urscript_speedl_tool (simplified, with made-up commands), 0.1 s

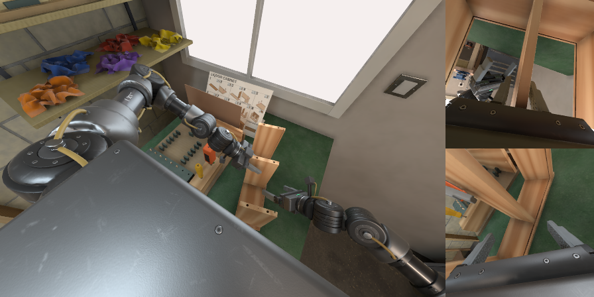R 226 621 212, -41 68 60, 91 32 26, 110. L 152 557 292, 78 58 -24, 30 0 95, 36. Base. Head 34 55. Camera 762, 0 82 57, 100 0 0

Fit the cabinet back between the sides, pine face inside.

right: speedl(in_tool([0.000, 0.000, 0.000, 0.00, 0.00, 0.00]), a=5)
right: rq_move(1)
left: speedl(in_tool([-0.003, -0.001, 0.002, 0.00, 0.00, 0.00]), a=5)
left: rq_move(172)
set_base([0.000, 0.000, 0.00])
set_head([0.00, 0.00])
